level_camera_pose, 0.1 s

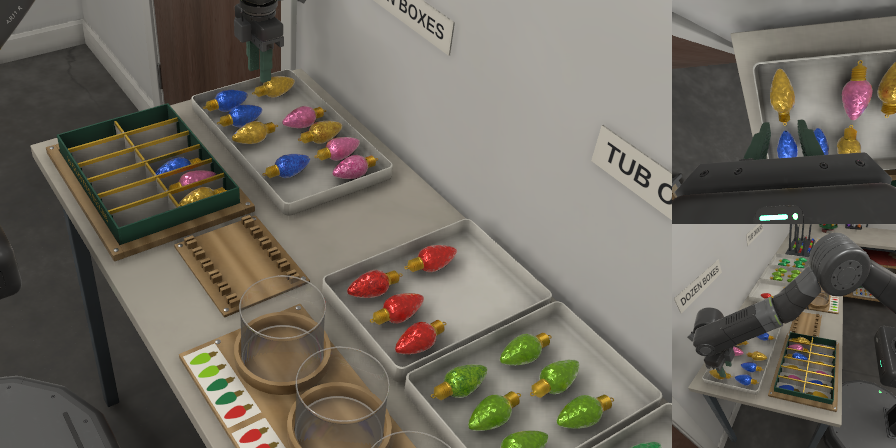R -112 890 1474, 0 100 0, 53 0 -85, 38. Base. Camera 1722, 3 66 75, 100 -4 0
R472722618500600500553500415038 B500500500

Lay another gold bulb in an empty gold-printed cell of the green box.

R472723619500600500554500416038
